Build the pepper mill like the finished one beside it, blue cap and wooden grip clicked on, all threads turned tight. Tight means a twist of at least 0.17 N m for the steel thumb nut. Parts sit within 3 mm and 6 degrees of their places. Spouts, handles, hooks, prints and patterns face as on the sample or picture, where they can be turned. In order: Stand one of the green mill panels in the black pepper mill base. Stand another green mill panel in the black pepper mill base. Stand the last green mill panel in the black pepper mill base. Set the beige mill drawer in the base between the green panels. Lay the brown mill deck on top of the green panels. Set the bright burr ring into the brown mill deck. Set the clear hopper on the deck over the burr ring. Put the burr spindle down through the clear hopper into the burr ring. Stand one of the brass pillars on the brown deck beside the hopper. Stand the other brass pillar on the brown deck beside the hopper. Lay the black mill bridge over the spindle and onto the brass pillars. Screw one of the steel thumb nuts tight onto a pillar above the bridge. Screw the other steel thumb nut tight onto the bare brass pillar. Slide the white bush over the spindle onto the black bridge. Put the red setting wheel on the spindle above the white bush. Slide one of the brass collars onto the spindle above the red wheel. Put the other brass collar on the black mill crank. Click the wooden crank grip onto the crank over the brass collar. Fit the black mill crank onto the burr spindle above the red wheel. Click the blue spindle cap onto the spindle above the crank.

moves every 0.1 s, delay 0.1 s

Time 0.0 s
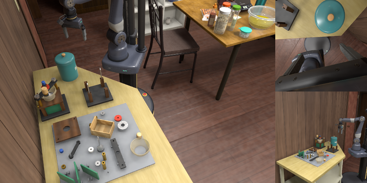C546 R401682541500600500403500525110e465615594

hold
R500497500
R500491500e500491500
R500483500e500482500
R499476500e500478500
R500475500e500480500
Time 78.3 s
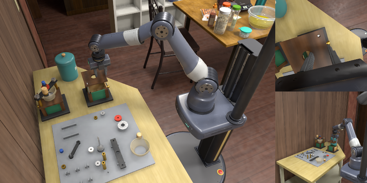C546 R443706481495599512593500536043e523617459

hold
R501508500
R501517500
R501522500
R501522500
R500521500
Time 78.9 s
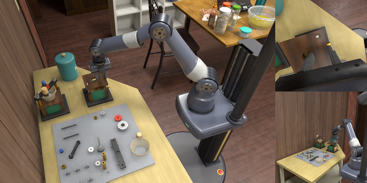C546 R443715481496599512593500536043e520620460

R501520500
R501515500
R501508500
R501503500
hold
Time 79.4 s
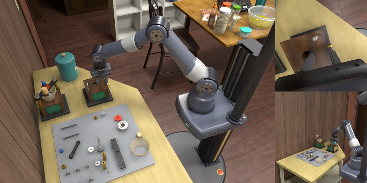C546 R443722481495599512593500536043e518622460

hold
hold
R500499501500500500511
hold
hold
hold
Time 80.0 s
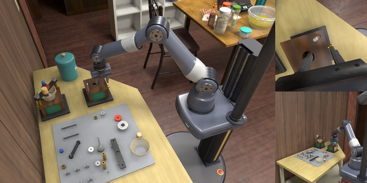C546 R443722481496599512593500536054e517622460

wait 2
R502489499
R503479496500498500514
R510477482500490499500
R518484466499482497500
R523496455498477496500
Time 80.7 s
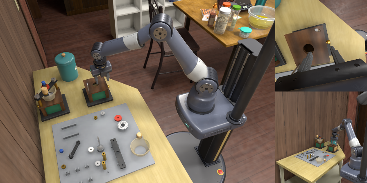C546 R446714473496599511587498549054e523617456

R525507450498474496500
R526513448498473497500
R527513448498473497500
R527513448498473497500
R527514448497472497500
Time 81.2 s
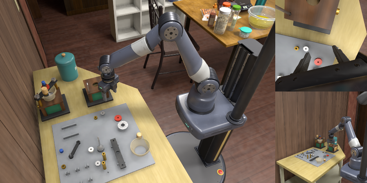C546 R460720446497600506553496585068e529611446

R526513450497473498500
R526513451497474498500
R524514453497475498500
R521514459498478499500
R516514471498485499500
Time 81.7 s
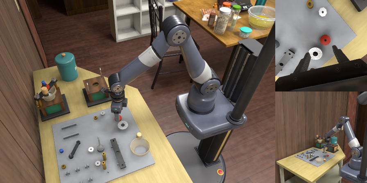C546 R473728420499600501508499600068e532610435

R510513482498490499500
R504507492
R502502498500499500500
hold
hold
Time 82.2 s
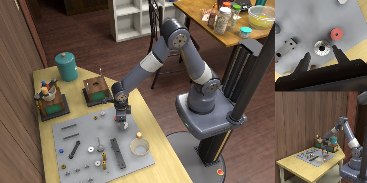C546 R476731415500600500499500600068e531611433

R500499501
hold
R500499501
R500499502
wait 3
R501510502
R501520502
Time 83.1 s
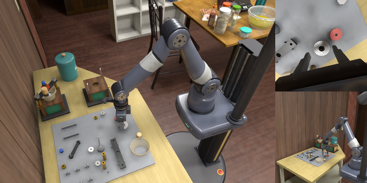C546 R475731416500600500499500600068e530612433

R501521502
R501514501
R501507501
hold
hold
